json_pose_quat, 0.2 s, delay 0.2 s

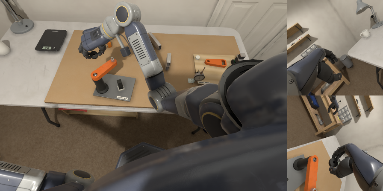R 558 -33 271, 38 14 -91, 10 98 19, 28, tips 15 25 124, 24 69 126, 6 68 125, -10 42 60, -21 40 55. L 470 486 232, 42 29 -86, -70 -50 -51, 40, tips 15 -19 125, 24 -74 125, 6 -74 126, -10 -40 66, -21 -39 59. Base. Head -27 63. Camera 89 -28 708, 40 -21 -89, -46 -89 0
{"right": {"position": [0.558, -0.033, 0.271], "rotation": [0.191, 0.067, 0.976, 0.083], "gripper": 0.028, "thumb": [0.015, 0.025, 0.124], "index": [0.024, 0.069, 0.126], "middle": [0.006, 0.068, 0.125], "ring": [-0.010, 0.042, 0.060], "little": [-0.021, 0.040, 0.055]}, "left": {"position": [0.470, 0.486, 0.232], "rotation": [0.233, -0.856, 0.445, -0.121], "gripper": 0.040, "thumb": [0.015, -0.019, 0.125], "index": [0.024, -0.074, 0.125], "middle": [0.006, -0.074, 0.126], "ring": [-0.010, -0.040, 0.066], "little": [-0.021, -0.039, 0.059]}, "base": [0.000, 0.000, 0.000], "head": [-0.475, 1.099]}

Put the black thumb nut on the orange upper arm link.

{"right": {"position": [0.554, -0.002, 0.223], "rotation": [0.067, 0.024, 0.997, 0.031], "gripper": 0.012, "thumb": [0.016, 0.035, 0.122], "index": [0.024, 0.064, 0.125], "middle": [0.006, 0.064, 0.124], "ring": [-0.010, 0.043, 0.057], "little": [-0.021, 0.041, 0.051]}, "left": {"position": [0.471, 0.486, 0.231], "gripper": 0.041, "thumb": [0.015, -0.020, 0.125], "little": [-0.022, -0.039, 0.059]}}
